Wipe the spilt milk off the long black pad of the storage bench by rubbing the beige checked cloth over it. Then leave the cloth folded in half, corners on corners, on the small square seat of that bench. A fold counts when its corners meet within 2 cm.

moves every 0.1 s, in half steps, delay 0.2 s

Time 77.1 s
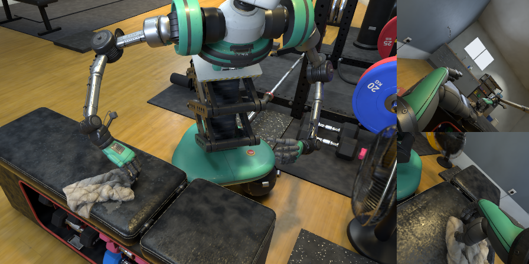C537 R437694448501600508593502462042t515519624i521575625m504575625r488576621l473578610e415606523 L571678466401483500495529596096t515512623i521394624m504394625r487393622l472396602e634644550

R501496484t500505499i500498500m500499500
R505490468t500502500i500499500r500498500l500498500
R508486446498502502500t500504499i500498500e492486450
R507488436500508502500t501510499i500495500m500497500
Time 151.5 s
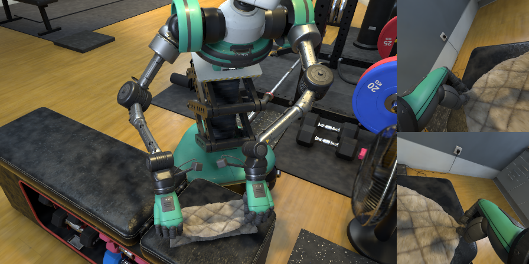C537 R485696382506600504518503402000t516531624i521545624m504542623r488547621l472549609e445638481 L538695391492600502482497598000t516467624i521453625m504455624r487453622l472451609e595619472

R500504500
hold
R500500502
hold
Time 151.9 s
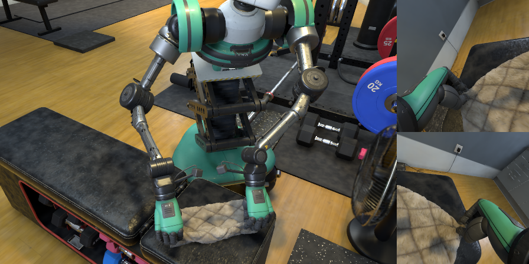C537 R485699381506600504518503402000t516531624i521545624m504542623r488547621l472549609e446638481 L538698391493600501482497598000t516467624i521453625m504455624r487453622l472451609e594620473

hold
hold
R500496498 L502496496
R502494494t505542479i497479488m502493496 L502494490t505457477i496522487m501510494
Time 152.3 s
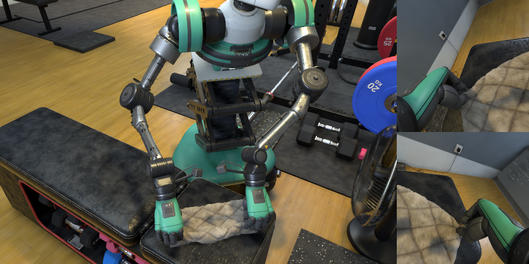C537 R485699381506600504518503402000t516531624i521545624m504542623r488547621l472549609e446638481 L538698391493600501482497598000t516467624i521453625m504455624r487453622l472451609e594620473

R502494496t503532486i499490494m500502499r499507501l498506501 Lt503467486i498512494m500501498r499493501l499494501
Rt500509497i500513502m500518502r499515501l498516502 Lt500492497i500488502m500484502r499484501l498484502
Rt499489501i501527502m499530504r499523500l500523501 L500498500t499512500i500478501m500471503r499476500l500478500
Rt500484501i502526500m501527502r500517500 Lt500518501i500476500m500475501r500483500
